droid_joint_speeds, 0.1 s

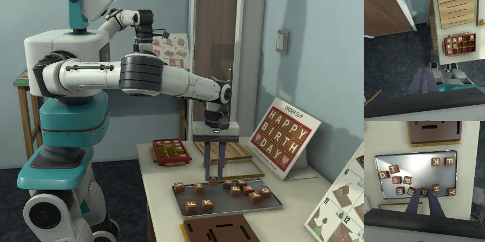R joints 103 42 -116 97 -82 72 -35, 483 -222 50, 0 0 -100, -100 5 0, 26. L joints 146 70 -118 141 -59 93 76, 260 260 218, 0 0 -100, 16 -99 0, 14. Torso joints 379. Base. Camera 335 -1200 562, 5 94 -33, 100 -5 2

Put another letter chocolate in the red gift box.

[0.09, -0.11, 0.03, 0.29, 0.00, 0.00, 0.91, 0.82, 0.00, 0.01, 0.00, 0.00, 0.00, 0.00, -0.01, 0.89, 0.000, 0.000, 0.000, 0.00]
